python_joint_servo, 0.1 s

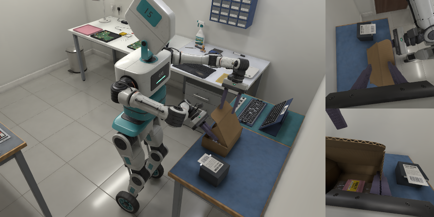R joints 85 1 -117 105 -156 99 126, 517 -1 922, 87 -13 -48, -16 -99 -3, 2. L joints 85 30 -63 81 -86 100 -45, 521 106 1062, -3 -31 -95, -99 12 -1, 61. Torso joints 387. Base. Camera 729 -1040 1900, -38 70 -61, 87 49 2
right.servo_j([1.479, 0.026, -2.042, 1.840, -2.726, 1.731, 2.202])
right.gripper.move(0.002)
left.servo_j([1.479, 0.521, -1.108, 1.408, -1.494, 1.742, -0.792])
left.gripper.move(0.061)
torso.move(0.387)
base.move(0.000, 0.000, 0.000)

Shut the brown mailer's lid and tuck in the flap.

right.servo_j([1.483, 0.032, -2.030, 1.841, -2.711, 1.723, 2.193])
right.gripper.move(0.000)
left.servo_j([1.421, 0.561, -1.118, 1.489, -1.506, 1.703, -0.768])
left.gripper.move(0.058)
